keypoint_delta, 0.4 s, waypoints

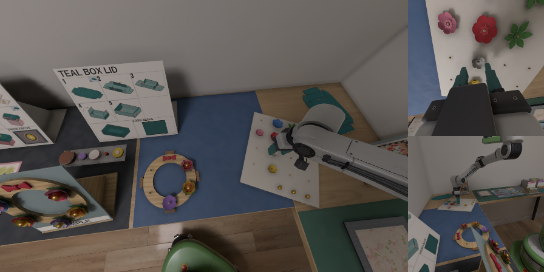R 294 524 170, 0 100 -1, 100 0 3, 41. Base. Head 29 66. Camera 575, 0 91 41, 100 0 0

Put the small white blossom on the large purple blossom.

R506509503501500501501500501 B500500500 E498499
